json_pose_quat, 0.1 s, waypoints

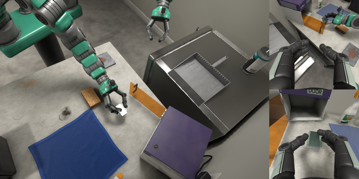R 841 -123 81, 90 -22 -37, -15 -97 19, 28, tips 0 -24 145, 12 16 144, -12 27 147. L 770 232 232, 36 -70 -62, -89 -45 0, 28, tips 0 23 146, 12 -22 147, -12 -22 146. Camera 1036 -375 804, -25 44 -86, 79 61 9
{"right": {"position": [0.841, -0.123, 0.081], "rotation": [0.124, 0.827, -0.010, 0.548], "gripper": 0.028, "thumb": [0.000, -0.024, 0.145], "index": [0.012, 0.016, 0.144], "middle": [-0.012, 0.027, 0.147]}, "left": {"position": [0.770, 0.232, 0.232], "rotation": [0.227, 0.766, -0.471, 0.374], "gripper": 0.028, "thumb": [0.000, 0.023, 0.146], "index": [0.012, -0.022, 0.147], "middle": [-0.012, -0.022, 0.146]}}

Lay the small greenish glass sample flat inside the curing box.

{"right": {"position": [0.919, -0.127, 0.072], "rotation": [0.045, 0.822, 0.103, 0.559], "gripper": 0.014, "thumb": [0.000, -0.015, 0.142], "middle": [-0.012, 0.014, 0.143]}, "left": {"rotation": [0.230, 0.766, -0.469, 0.374], "gripper": 0.029, "middle": [-0.012, -0.023, 0.146]}}
